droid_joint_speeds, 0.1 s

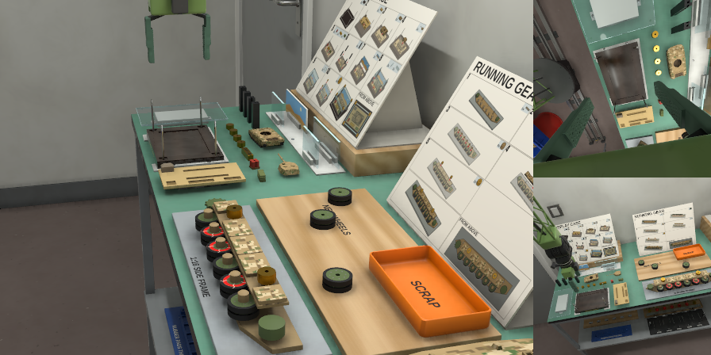R joints -4 48 114 0 18 93, 790 49 203, 0 0 -100, 100 0 0, 104. Torso joints 858. Base. Camera 561 -1501 580, 24 89 -39, 97 -26 0

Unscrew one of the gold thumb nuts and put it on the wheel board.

[0.01, 0.00, 0.00, 0.01, 0.00, -0.02, 0.00, 0.000, 0.000, -0.043, 0.00]
